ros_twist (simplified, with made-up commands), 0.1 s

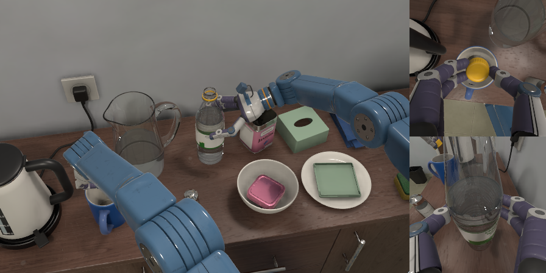R 784 -150 141, 41 82 -39, 89 -46 -3, 67, tips 0 -45 145, 12 39 146, -12 39 146. L 786 182 173, 38 -17 -91, -40 -92 0, 29, tips 0 25 145, 12 -21 146, -12 -22 146. Camera 150 376 1074, 50 -40 -77, -62 -78 0

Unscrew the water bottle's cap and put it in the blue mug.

right_twist: {linear: {x: 0.000, y: 0.000, z: 0.000}, angular: {x: 0.00, y: 0.00, z: 0.00}}
right_gripper: {position: 0.071}
right_thumb: {thumb_x: 0.000, thumb_y: -0.016, thumb_z: -0.001}
right_index: {index_x: 0.000, index_y: 0.028, index_z: 0.000}
right_middle: {middle_x: 0.000, middle_y: 0.028, middle_z: 0.000}
left_twist: {linear: {x: -0.003, y: 0.000, z: -0.079}, angular: {x: 0.00, y: 0.00, z: 0.00}}
left_gripper: {position: 0.014}
left_thumb: {thumb_x: 0.000, thumb_y: 0.000, thumb_z: 0.000}
left_index: {index_x: 0.000, index_y: 0.000, index_z: 0.000}
left_middle: {middle_x: 0.000, middle_y: 0.000, middle_z: 0.000}
